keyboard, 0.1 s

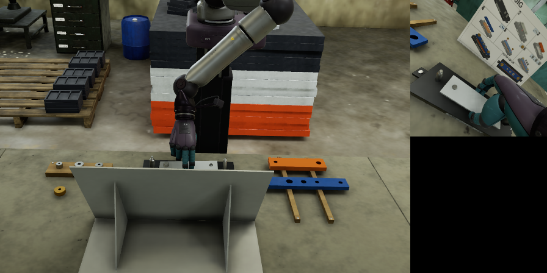R -23 734 1113, 0 100 -1, 0 -1 -100, 45, tips 15 16 124, 23 76 126, 6 76 126, -10 43 56, -22 42 51. Base. Camera 771, 2 49 87, 100 -4 0

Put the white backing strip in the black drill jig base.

> r1 z2 thumb 0 -2 -1 index 0 2 -1 middle 0 3 0
